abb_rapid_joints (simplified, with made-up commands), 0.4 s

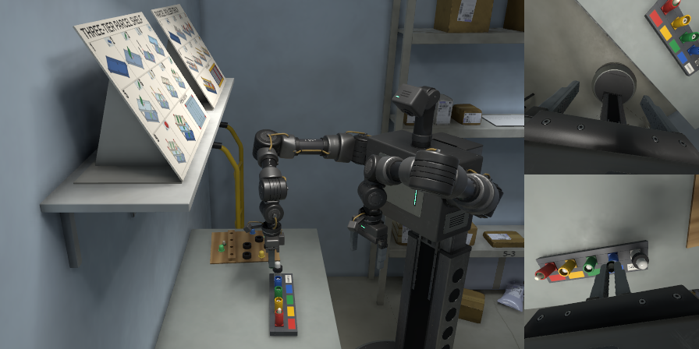R joints 98 25 -113 100 -69 4 11, 522 -197 138, 0 0 -100, -45 -89 0, 11. L joints 119 17 -103 134 -68 17 -153, 369 118 285, 0 0 -100, 0 -100 0, 110. Torso joints 743. Base. Camera 1267 1041 1060, -46 -80 -37, -87 50 -1
T_ROB_R: MoveAbsJ [97.8,25.1,-113.1,100.0,-69.3,3.6,10.9], v10, fine, tool0;
T_ROB_R: g_MoveTo 11.2;
T_ROB_L: MoveAbsJ [119.1,17.4,-102.7,134.4,-67.9,17.3,-152.7], v10, fine, tool0;
T_ROB_L: g_MoveTo 110.0;
Set_torso [742.8];
Set_base [0.0,0.0,0.0];

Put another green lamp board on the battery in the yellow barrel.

T_ROB_R: MoveAbsJ [95.6,9.7,-111.1,83.5,-70.4,7.7,10.8], v300, fine, tool0;
T_ROB_R: g_MoveTo 9.0;
